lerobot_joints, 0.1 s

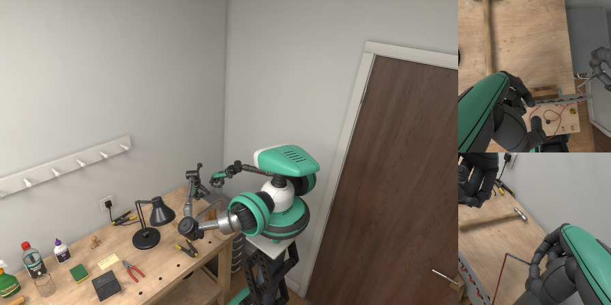R joints 38 39 -45 108 45 -58 24, 503 -59 224, 8 22 -97, 87 47 18, 0, tips 18 38 106, 19 51 108, 7 45 63, -10 43 56, -22 41 51. L joints 54 34 -50 96 71 -94 77, 448 62 255, -49 -51 -70, -73 -19 65, 7, tips 17 -32 106, 18 -63 108, 7 -43 74, -10 -40 66, -22 -39 60. Torso joints 455. Base. Camera -566 968 1406, 58 -62 -52, -72 -70 3
{"right_j1.pos": 37.6, "right_j2.pos": 38.7, "right_j3.pos": -45.2, "right_j4.pos": 108.3, "right_j5.pos": 44.9, "right_j6.pos": -58.5, "right_j7.pos": 24.0, "right_grip.pos": 0, "right_thumb_x.pos": 17.7, "right_thumb_y.pos": 37.9, "right_thumb_z.pos": 105.7, "right_index_x.pos": 19.2, "right_index_y.pos": 50.9, "right_index_z.pos": 107.6, "right_middle_x.pos": 6.8, "right_middle_y.pos": 44.6, "right_middle_z.pos": 63.0, "right_ring_x.pos": -9.9, "right_ring_y.pos": 43.1, "right_ring_z.pos": 55.7, "right_little_x.pos": -21.8, "right_little_y.pos": 41.5, "right_little_z.pos": 51.1, "left_j1.pos": 53.9, "left_j2.pos": 34.3, "left_j3.pos": -50.0, "left_j4.pos": 96.4, "left_j5.pos": 71.1, "left_j6.pos": -94.0, "left_j7.pos": 77.3, "left_grip.pos": 7, "left_thumb_x.pos": 17.4, "left_thumb_y.pos": -31.5, "left_thumb_z.pos": 106.0, "left_index_x.pos": 17.7, "left_index_y.pos": -62.8, "left_index_z.pos": 107.8, "left_middle_x.pos": 6.6, "left_middle_y.pos": -43.3, "left_middle_z.pos": 74.3, "left_ring_x.pos": -9.8, "left_ring_y.pos": -39.8, "left_ring_z.pos": 65.6, "left_little_x.pos": -21.6, "left_little_y.pos": -38.7, "left_little_z.pos": 59.5, "t1.pos": 454.5, "forward.pos": 0.0, "left.pos": 0.0, "turn_left.pos": 0.0}

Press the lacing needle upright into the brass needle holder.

{"right_j1.pos": 36.9, "right_j2.pos": 36.4, "right_j3.pos": -44.9, "right_j4.pos": 111.8, "right_j5.pos": 35.1, "right_j6.pos": -64.5, "right_j7.pos": 36.0, "right_grip.pos": 0, "right_thumb_x.pos": 19.7, "right_thumb_y.pos": 52.8, "right_thumb_z.pos": 97.6, "right_index_x.pos": 23.3, "right_index_y.pos": 35.8, "right_index_z.pos": 94.6, "right_middle_x.pos": 6.8, "right_middle_y.pos": 44.7, "right_middle_z.pos": 63.0, "right_ring_x.pos": -10.1, "right_ring_y.pos": 43.4, "right_ring_z.pos": 55.5, "right_little_x.pos": -21.1, "right_little_y.pos": 40.6, "right_little_z.pos": 51.8, "left_j1.pos": 57.5, "left_j2.pos": 32.4, "left_j3.pos": -52.8, "left_j4.pos": 94.5, "left_j5.pos": 67.2, "left_j6.pos": -94.2, "left_j7.pos": 70.0, "left_grip.pos": 7, "left_thumb_x.pos": 17.5, "left_thumb_y.pos": -31.5, "left_thumb_z.pos": 106.1, "left_index_x.pos": 17.4, "left_index_y.pos": -62.6, "left_index_z.pos": 107.6, "left_middle_x.pos": 6.5, "left_middle_y.pos": -43.5, "left_middle_z.pos": 73.7, "left_ring_x.pos": -10.0, "left_ring_y.pos": -39.6, "left_ring_z.pos": 64.7, "left_little_x.pos": -21.4, "left_little_y.pos": -38.7, "left_little_z.pos": 59.7, "t1.pos": 454.5, "forward.pos": -0.1, "left.pos": 0.1, "turn_left.pos": 0.0}
